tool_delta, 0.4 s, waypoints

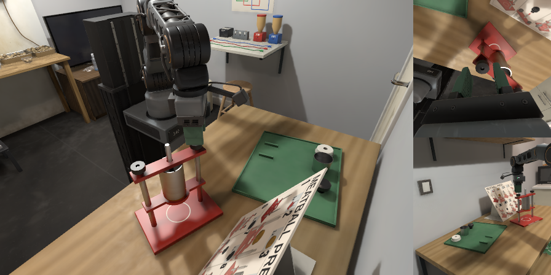R -36 299 438, 2 100 0, -7 1 -100, 42. Base. Camera 545, -2 58 81, 100 4 0

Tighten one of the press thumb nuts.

R499501501499497500500 B500500500
